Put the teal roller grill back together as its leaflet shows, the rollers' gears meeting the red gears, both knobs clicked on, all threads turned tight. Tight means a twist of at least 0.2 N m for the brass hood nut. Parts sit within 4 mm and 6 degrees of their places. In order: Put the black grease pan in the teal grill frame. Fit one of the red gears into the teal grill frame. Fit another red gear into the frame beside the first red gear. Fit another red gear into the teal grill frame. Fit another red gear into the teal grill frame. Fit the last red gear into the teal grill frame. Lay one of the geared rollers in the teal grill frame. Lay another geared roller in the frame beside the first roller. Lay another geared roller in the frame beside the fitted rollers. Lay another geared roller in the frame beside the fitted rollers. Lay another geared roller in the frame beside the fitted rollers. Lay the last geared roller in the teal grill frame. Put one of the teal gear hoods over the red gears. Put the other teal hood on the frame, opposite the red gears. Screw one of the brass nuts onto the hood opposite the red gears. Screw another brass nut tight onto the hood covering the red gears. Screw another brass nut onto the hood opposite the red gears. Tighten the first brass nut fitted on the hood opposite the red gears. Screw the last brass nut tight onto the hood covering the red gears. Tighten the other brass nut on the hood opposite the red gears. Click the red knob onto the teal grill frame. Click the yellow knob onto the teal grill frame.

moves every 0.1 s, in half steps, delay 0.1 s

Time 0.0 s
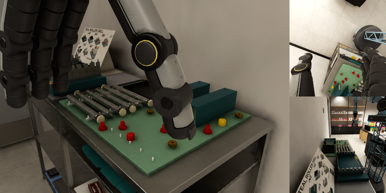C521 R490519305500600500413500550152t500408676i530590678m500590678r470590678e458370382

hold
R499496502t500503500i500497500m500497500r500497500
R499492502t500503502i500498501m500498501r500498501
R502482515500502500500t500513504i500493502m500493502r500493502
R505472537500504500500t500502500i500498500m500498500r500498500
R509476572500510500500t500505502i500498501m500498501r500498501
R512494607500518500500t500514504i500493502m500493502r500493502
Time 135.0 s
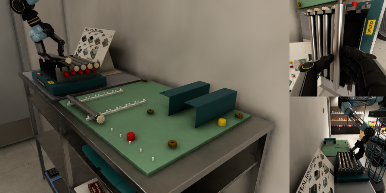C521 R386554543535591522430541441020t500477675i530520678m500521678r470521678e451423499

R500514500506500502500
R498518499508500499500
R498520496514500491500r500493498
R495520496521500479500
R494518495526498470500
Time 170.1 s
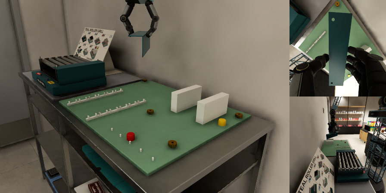C521 R491518496501600500600499499051t500462676i530537678m500537678r470537678e448346463

R380498591502430501500t500512497m500493498e462484549
R381498590500430503500t500511497i500494498m500494498r500494499e465488549
R382500588499428502500e462494555
R381500590500428500500t500510498i500494499m500494499r500495499
R380502591500428500500t500511498i500494499r500494499
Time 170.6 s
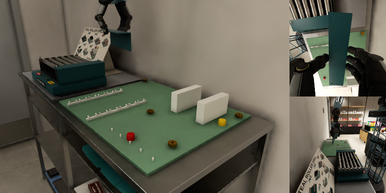C521 R460518519500600500580500559051t500462676i530537678m500537678r470537678e437343478

R380502591500428503500t500513497i500493499m500493499r500493499
R382504591500428503500
R384506590502430501500
R381508590500432500500
R380508591500432500500e456520562
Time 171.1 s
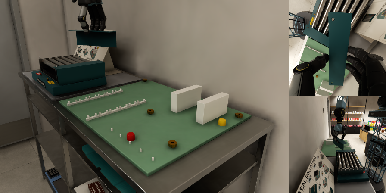C521 R429520543499600500529500596051t500462676i530537678m500537678r470537678e424345494

R381510590501434498500e458526559
R382514588502436501500t500512498e458532559
R382516588501440501500e457538561
R382518591502444501500e457544561
R384526590503448500500e454552564
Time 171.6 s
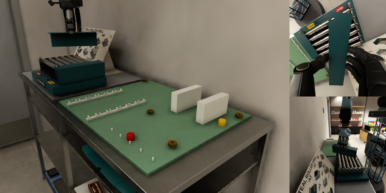C521 R398524566500600499473500596051t500462676i530537678m500537678r470536678e413354510

R386534587502452501500t500511497i500494499m500494499r500494499e453560565
R392548581502456501500e452570567
R401562576503462500500e453582565
R422578559503472500500
R446584540503484500500
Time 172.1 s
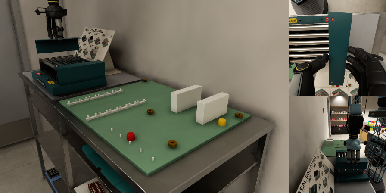C521 R372538586500600499440500580051t500462676i530537678m500537678r470537678e402374527

R472576520502492501500
R489560509
R500536503503500500500
R503516500
hold
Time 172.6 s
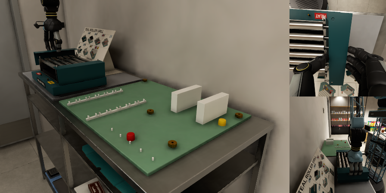C521 R368552589500600500437500578051t500462676i530537678m500537678r470537678e398386533

R500500497
hold
hold
hold
hold
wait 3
